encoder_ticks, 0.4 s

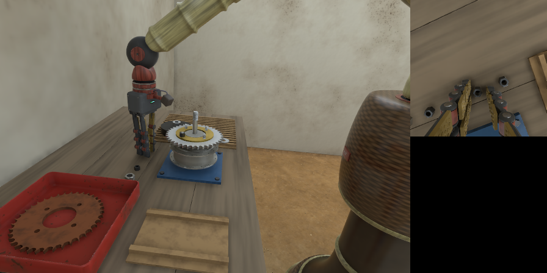R joints -12 63 17 48 0 53 22, 799 167 24, -1 0 -100, -18 -98 0, 25. Torso joints 290. Camera 465 744 356, 23 -89 -40, -96 -28 6
1909,2760,2241,2590,2049,2649,2303,25,290

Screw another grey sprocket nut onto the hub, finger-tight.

1909,2758,2243,2592,2048,2644,2303,9,290
